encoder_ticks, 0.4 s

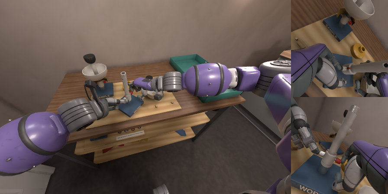R joints 104 65 -94 118 -147 24 -122, 535 -126 73, 25 32 -91, 81 45 38, 16, tips 17 25 106, 17 70 108, 6 44 74, -10 40 66. L joints 88 35 -74 123 -148 67 -26, 496 -56 96, 20 -88 -44, -70 -44 57, 15, tips 15 -25 124, 15 -66 124, 7 -44 74, -10 -40 66. Torso joints 369. Base. Head -24 47. Camera 177 -32 447, 63 -27 -73, -40 -92 0
3228,2784,984,3391,379,2318,659,16,17,25,106,17,70,108,6,44,74,-10,40,66,3047,2452,1203,3450,364,2815,1750,15,15,-25,124,15,-66,124,7,-44,74,-10,-40,66,369,0,0,2048,1779,2583

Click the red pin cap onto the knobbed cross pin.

3253,2783,956,3373,421,2285,616,14,17,26,106,17,66,108,6,44,73,-10,41,66,3040,2466,1206,3460,360,2792,1744,18,15,-25,124,17,-73,127,7,-44,73,-10,-41,65,369,0,0,2048,1779,2582
